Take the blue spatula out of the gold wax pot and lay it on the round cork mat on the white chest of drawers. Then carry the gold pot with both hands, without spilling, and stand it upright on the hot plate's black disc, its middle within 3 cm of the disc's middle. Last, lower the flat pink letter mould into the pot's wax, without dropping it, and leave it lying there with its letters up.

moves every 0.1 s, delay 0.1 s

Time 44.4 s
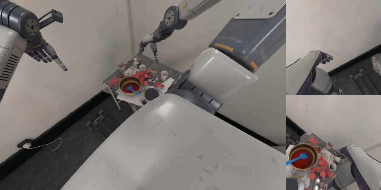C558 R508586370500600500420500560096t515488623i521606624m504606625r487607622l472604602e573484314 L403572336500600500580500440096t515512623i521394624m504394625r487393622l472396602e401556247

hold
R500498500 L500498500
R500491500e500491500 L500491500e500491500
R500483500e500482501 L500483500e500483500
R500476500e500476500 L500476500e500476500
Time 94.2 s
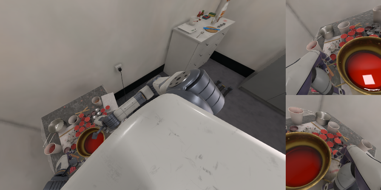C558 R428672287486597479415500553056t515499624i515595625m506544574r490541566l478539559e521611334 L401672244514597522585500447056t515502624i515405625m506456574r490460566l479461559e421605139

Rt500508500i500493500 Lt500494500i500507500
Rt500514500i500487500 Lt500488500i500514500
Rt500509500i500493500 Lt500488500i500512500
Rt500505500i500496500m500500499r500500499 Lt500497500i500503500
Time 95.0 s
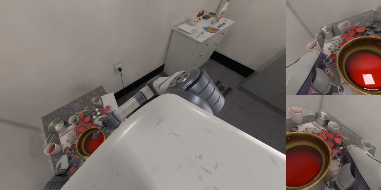C558 R428672287486597479415500553042t515508624i515586625m506544571r490540563l479539557e521611334 L401672244514597522585500447042t515493624i515416625m506456571r490460563l479461557e422605139

Rt501509500m500500497l500500498 Lm500500497r500500497l500500498
Rm500500497r500500497l500500498 Lm500500497r500500497l500500498
hold
Rm500500497r499501498l500501498 Lm500500497r500499498l500499498
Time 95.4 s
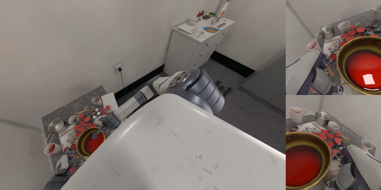C558 R428672287486597479415500553042t515508624i515586625m506544567r491540559l479539554e521611334 L401672244514597522585500447042t515493624i515416625m506456568r490460560l479461554e422605139

L500499500
R500497500 L500497500
R500494500m500501499r500501499l500501499 L500493500t501492500m500499499r499499499l500499499
R501487501e498493507 L500486500e493493498
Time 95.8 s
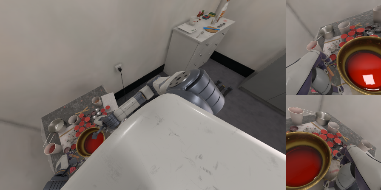C558 R428671287486597479415500553042t515508624i515586625m506544565r490541558l478541553e521611335 L401671244514597522585500447042t515493624i515416625m506456565r490459559l479460553e421604139

R502480501 L501480501e491491498
R502471502 L502472502
R503465503 L503465503
R504462505 L504462505
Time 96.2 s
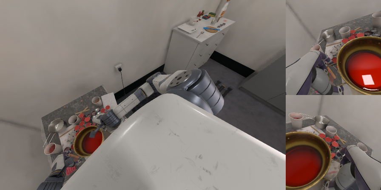C558 R429660287486597479415500553042t515508624i515586625m506545564r490542558l478541552e521607339 L402660245513597522585500447042t515493624i515416625m506455565r490458558l478459552e418600138

R506463508 L507464508
R511471513e509483517 L511471513
R516480519 L517479519
R522490526 L522489525
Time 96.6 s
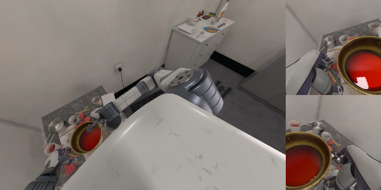C558 R433648293486597479415500553042t515508624i515586625m506545564r490542558l478541552e525601345 L407648250514597522585500447042t515493624i515416625m506455565r490458558l478459552e416603142

R527496530 L527495530e507529534
R529499533 L529499533e509530539
R529500533 L529500533e511529540
R529500533 L529501533e514527541
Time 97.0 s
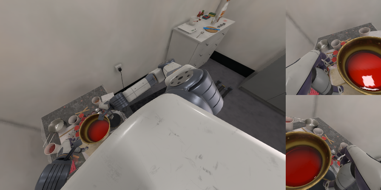C558 R445647306486597479415500553042t515508624i515586625m506545564r490542558l478541552e541591351 L418647263514597522585500447042t515493624i515416625m506455565r490458558l478459552e420615157

R529500532 L529500532e515524540
R527502531 L527502530e515520537
R524504528 L524504527e514515533
R518508521 L518508520
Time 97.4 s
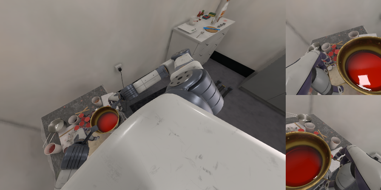C558 R456648319486597479415500553042t515508624i515586625m506545564r490542558l478541552e555580353 L429648276514597522585500447042t515493624i515416625m506455565r490458558l478459552e426623173

R511511513 L511511512
R505513506t499508500i501492500 L506512506
R502511502 L502511501
R501508500 L500508500
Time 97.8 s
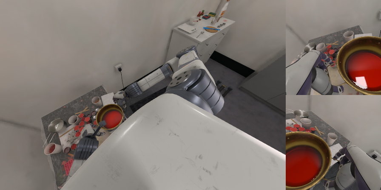C558 R459653322486597479415500553042t514508624i515586625m506545564r490542558l478541552e558579352 L433652279514597522585500447042t516493624i515416625m506455565r490458558l478459552e429625176

R500504499 L500504499
L500501500
R500500500
hold
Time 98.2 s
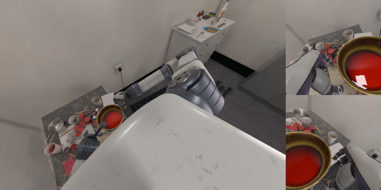C558 R459654322486597479415500553042t514508624i515586625m506545564r490542558l478541552e558579352 L432654279514597522585500447042t516493624i515416625m506455565r490458558l478459552e429625175

hold
Rt500504500i500496500 Lt499496500i500504500
Rt499500500i500500501 Lt499500500i500500501
Rt500498500i500502500 Lt500502500i500498500
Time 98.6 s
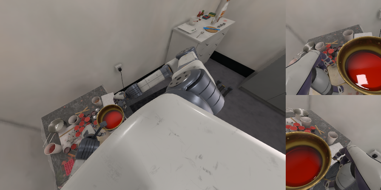C558 R459654322486597479416500553043t514508624i515587625m506545564r490542558l478541552e558579352 L432654279514597522585500447043t515493624i515415626m506455565r490458558l478459552e429625175

Rt500496500i500504500 Lt500504500i500496500
Rt500492500i500508499m500499502r500500502l500500502 Lt500509500i500490499m500501502r500500502l500500502
Rm500499505r500499504l500499504 Li500491500m500501505r500501504l500500503
Rt501496500i500503500m500500506 Lt500503500i500495500m500500506r500501504l500500503
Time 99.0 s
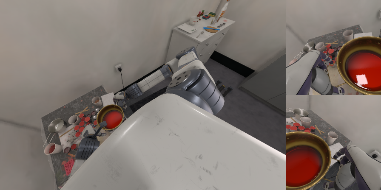C558 R459654322486597479415500553054t514501624i515594625m506544567r490541560l478541554e558579352 L432654279514597522585500447055t515502624i515406625m506456567r490459560l478459554e429625175

Rm500500506r500500504l501498503 Lm500500506r500501505l501502504
Rm500500505l501499503 Li500501500m500500504
R500499500r500500502l501499503 Lm500500503l501501503
Rr500500502 L500499499r500500502
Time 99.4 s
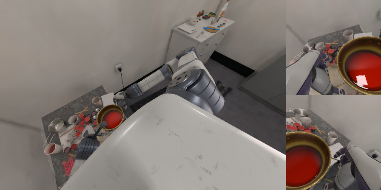C558 R459654322486597479415500553055t515500624i515594625m506544574r490541564l479539558e558579352 L432654279514597522585500447055t515501624i515406625m506456573r490460565l479461558e429625175

Lm500500501
R500497500r500499501 L500497500l500500501
R500494500r500499501 L500494500
R500489501 L499489500
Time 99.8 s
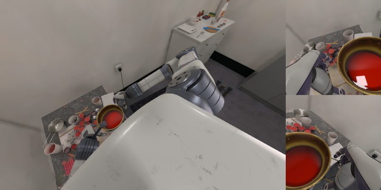C558 R459652322486597479415500553055t515500624i515594625m506544574r490540565l479539559e558579353 L432652279514597522585500447055t515501624i515406625m506456574r490460566l479461560e429625176

R501484501500499500500 L498485498500502500500
R502482502 L496485496500505501500t500495500i500505500
R502484504 L492488492500508501500
R503489506 L488494488499513502500i500505500e476484481
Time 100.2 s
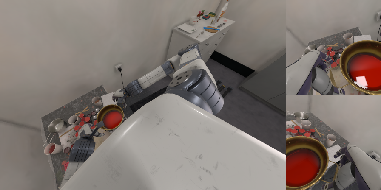C558 R460646323486597479415500553055t515500624i515594625m506544574r490540566l479539559e560574353 L430647277514597521581501441049t515497624i515410625m506456574r490460566l479461560e425623174

R504494507 L485501486500517502500t500496500i500504500e472478474
R505497509 L483506484500518503500t500487500i500513500m500500498r500500497l500500498e474475470
R506498510 L482506483500518503500t500496500i500505500m500501500r500500499l501500500
R506498509 L483506483500519503500t500503500i500496500m500500501r500500501
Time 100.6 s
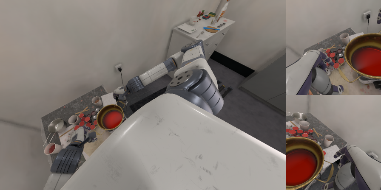C558 R462644327487597478415500553055t515500624i515594625m506544574r490540566l479539559e563571353 L424648271514598517564504423035t515488625i515420625m506456573r490460565l479461559e414613163

R505499509 L483507483500519502500t500506500m500500501l500500501
R505498508 L483507483500519502500r500500501
R505498509 L483507483500519503500
R505498509 L484507484500519503500
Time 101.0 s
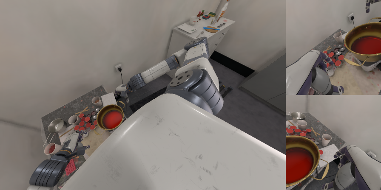C558 R464643330487597478415500553055t515500624i515594625m506544574r490540566l479539559e566567353 L417651264514598512539506408045t515494625i515412626m506456574r490460566l478461560e406601153

R506499509 L483507483500519503500
R506499509 L483506484500518502500
R505499509 L483507483500519502500
R505498509 L483507483500519503500
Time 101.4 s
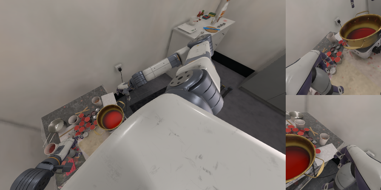C558 R466642334487597478415500553055t515500624i515594625m506544574r490540566l479539559e568564353 L410654256514599508513507401045t515494625i515412626m506456574r490460566l478461560e399589148

R505498508 L483507483500519503500
R505498508 L483506483500519503500
R506498509 L483506484500519503500
R506498509 L484507484500519503500
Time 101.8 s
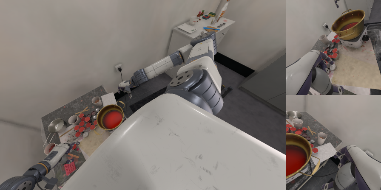C558 R469641338487597478415500553055t515500624i515594625m506544574r490540566l479539559e570561352 L402656249510599505485507401045t515494625i515412626m506456574r490460566l478461560e395581147

R505499509 L484507483500519502500
R505499509 L484506483500519502500
R505498509 L484506484500519503500
R505498508 L484507484500520503500
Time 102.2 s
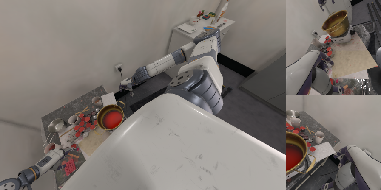C558 R471641341487597478415500553055t515500624i515594625m506544574r490540566l479539559e572559351 L395659242508600503459506409045t515494625i515412626m506456574r490460566l478461560e395580147

R505498509 L484507483499520503500
R506498509 L483507483499519503500
R505498509 L483507484500519503500
R505499508 L485507484500518503500
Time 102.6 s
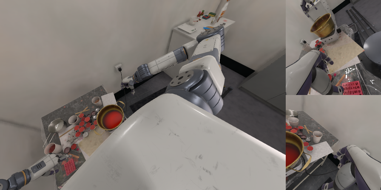C558 R473640345487597478415500553055t515500624i515594625m506544574r490540566l479539559e574556351 L388662235504600501435503424045t515494625i515412626m506456574r490460566l478461560e394581150

R504499507 L487506485500516503500
R504499506 L489504489499512502500
R503499504 L492503493499508502500
L496502496500505501500
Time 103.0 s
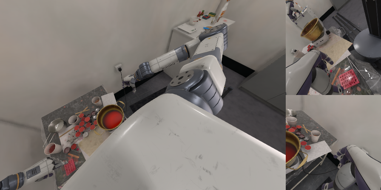C558 R475640348487597478415500553055t515500624i515594625m506544574r490540566l479539559e575555350 L383664230501600500422501437045t515494625i515412626m506456574r490460566l478461560e393582152

hold
hold
hold
L500504501
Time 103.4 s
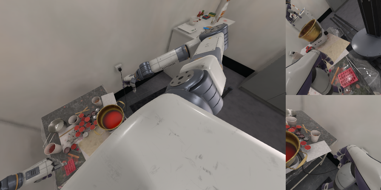C558 R475640348487597478415500553055t515500624i515594625m506544574r490540566l479539559e575555350 L383664229501600500421501439045t515494625i515412626m506456574r490460566l478461560e393582152

L500509501e499502504
L501518501e499505507
L501525501500501500500
L502531501
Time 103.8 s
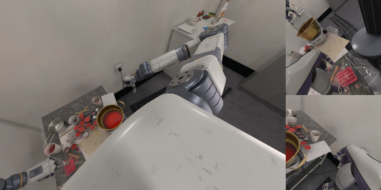C558 R475640348487597478415500553055t515500624i515594625m506544574r490540566l479539559e575555350 L383671230501600500420501439045t515494625i515412626m506456574r490460566l478461560e393585155

L501531502
R500500501 L501529501
L500523500
L500517500
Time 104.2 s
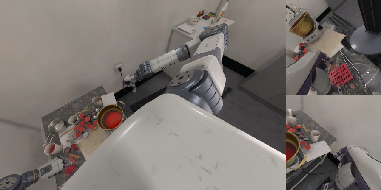C558 R475640348487597478415500553055t515500624i515594625m506544574r490540566l479539559e575555350 L384683230501600500420501440045t515494625i515412626m506456574r490460566l478461560e395591160

L500512500
L500507500
L500504500
hold
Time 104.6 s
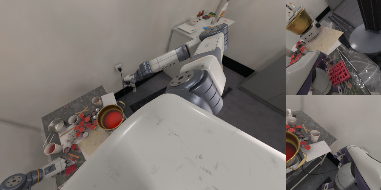C558 R475640348487597478415500553055t515500624i515594625m506544574r490540566l479539559e575555350 L384687230501600500420501440045t516495625i515412626m506456574r490460566l478461560e395593161

hold
hold
Lt499489500i500511500
hold
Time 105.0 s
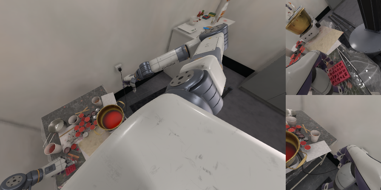C558 R475640348486597478415500553055t515500624i515594625m506544574r490540566l479539559e575555350 L383686230500600500420500440044t516494625i515413626m506456574r490460566l478461560e395593161

Lt499489500i500511500
Lt500491500i500505500
Li500505500
Lt500501500i500502500
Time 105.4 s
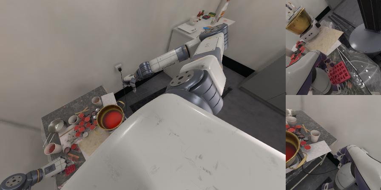C558 R475640348486597478415500553055t515500624i515594625m506544574r490540566l479539559e575555350 L383686230500600500420500440034t515488625i515421626m506456574r490460566l478461560e395593161

L501501500t500497499i501506499m500500498r500500498l501500499
Lt500496499i501507499m500500497r500500497l501500497
L500502499t501493499i501507499m500500497
Lt501492500m500500497r500500497l500500497
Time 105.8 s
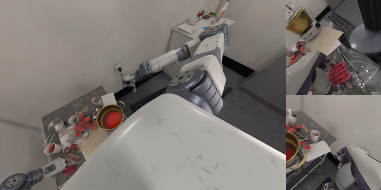C558 R475640348487597478415500553055t515500624i515594625m506544574r490540566l479539559e575555350 L384686230500600500420501440033t515488624i515423625m506456571r490460564l479461557e395593161

Lt501493500m500500497r500500497
Lm500500497l500500498
Lm500500497r500499498l500499498
hold
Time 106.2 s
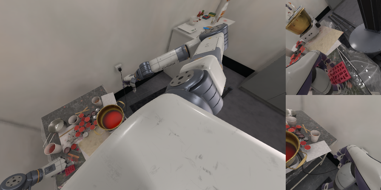C558 R475640348487597478415500553055t515500624i515594625m506544574r490540566l479539559e575555350 L383686230500600500420500440033t515488624i515423625m506456568r490460561l478460555e395593161

hold
L500500500500500500500m500499499r500499498l500499499
L500498500
L500494500
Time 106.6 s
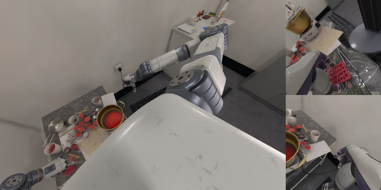C558 R475640348487597478415500553055t515500624i515594625m506544574r490540566l479539559e575555350 L384686230500600500420500440033t515487624i515423625m506455566r490459559l478459553e395593161

L500490500
L500487500
L501486500
L500488500
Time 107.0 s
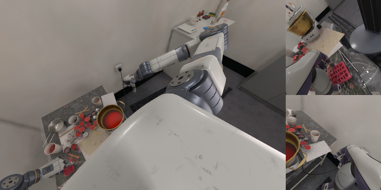C558 R475640348487597478415500553055t515500624i515594625m506544574r490540566l479539559e575555350 L384681230500600500420500440033t515487624i515423625m506455566r490459558l478459553e395590159

L500492500
hold
L500499500
hold
